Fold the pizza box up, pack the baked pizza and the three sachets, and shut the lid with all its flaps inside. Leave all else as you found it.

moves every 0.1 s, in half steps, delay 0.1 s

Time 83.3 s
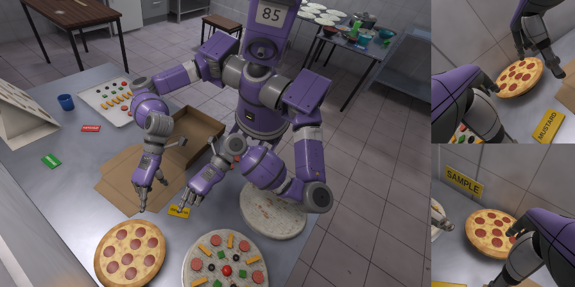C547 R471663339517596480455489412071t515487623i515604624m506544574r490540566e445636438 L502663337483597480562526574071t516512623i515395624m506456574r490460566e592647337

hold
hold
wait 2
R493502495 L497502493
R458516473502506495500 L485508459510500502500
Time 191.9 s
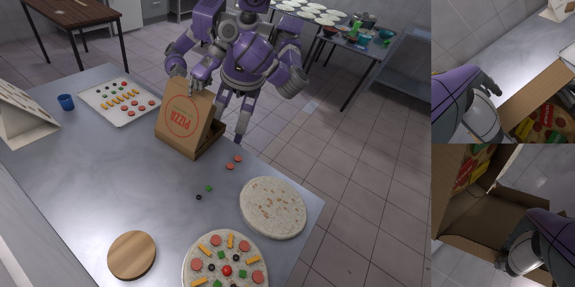C547 R465651445444497417583505444000t515539624i517552626m506545563r490543556e457657571 L499623433504599516569486571058t515504624i516403626m506456574r490460566e582604430

hold
R500500500500500500500
hold
hold
hold
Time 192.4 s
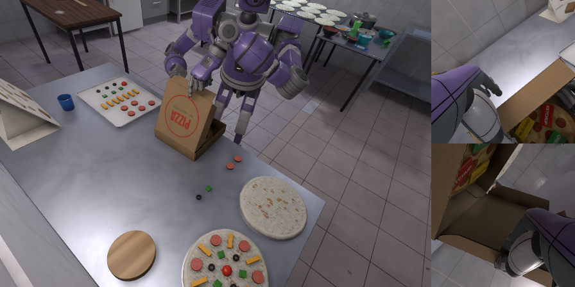C547 R465651445444496417583505444000t515539624i517551625m506545563r490543556e457657571 L499623433503599516569486571058t515504624i516403626m506456574r490460566e582604430

R500500500
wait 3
Rt501517493i503482492 L504506503
Rt500507497i501492497 L505512506
R502506504t500499500i499500500 L505512506500498500500
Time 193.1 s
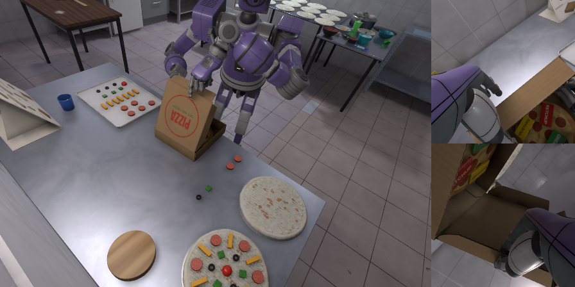C547 R465651445444496417583505444000t515539624i517552626m506545563r490543556e457657571 L500624433503599516569486571058t515504624i516403626m506456574r490460566e583605429

R505510511t500499500i499501500 L503510505
R514514524t500499500i500502500 L503506505
R523516538t501498500i500502500 L503504505
R516514548t500496500i499505500m500500501r500500501 L508504512
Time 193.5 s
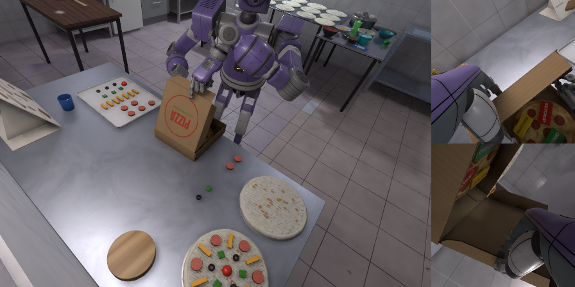C547 R467654450444497417583505444000t515536624i516554626m506545563r490543556e461658576 L501626434503599516568486572059t515504624i515403626m506456574r490460566e583606430

R494508552t500490500i498511500m500499505r500498505 L512510521i499500499
R456504556t500486500i499516499m500499504r500497506 L513518532
R427500555505502496500t500483500i499518499m500499507r500498506 L510528544i500501500
R420500536524510475500t500482500i500518500r500500505 L508536554i500502500
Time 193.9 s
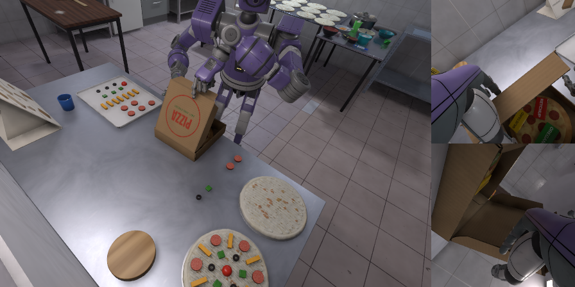C547 R460655462444499417583505444019t515522624i515570625m506543568r490540562e461648589 L503629441503599516568487572059t515504624i514402625m506456574r490460566e585609430

R427502510544518457500t500484500i500516500m500500505r500500504 L506544559499502503500i501502501
R440508476555522447500t500491500m500500503 L504554560495500504500i501502501
R451514453555520447500 L501558557494500505500i501502501
R465512455543516460500 L497548541495500504500
